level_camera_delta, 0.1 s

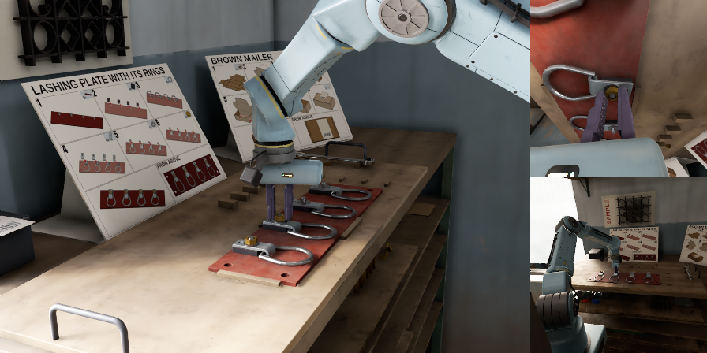R 12 319 942, 1 100 1, -98 1 19, 16. Base. Camera 1187, 0 26 96, 100 2 0

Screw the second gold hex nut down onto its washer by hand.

R502500503501555500484 B500500500
